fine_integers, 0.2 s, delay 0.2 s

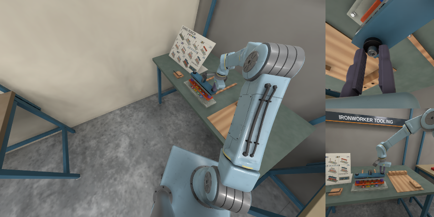R 634 70 150, 0 -1 -100, 95 30 0, 20. Camera 5 209 700, 51 20 -84, 36 -93 0
63412,7002,15019,18592,25291,-107,1973

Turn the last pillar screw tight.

62772,7642,14946,5602,30935,-43,1973
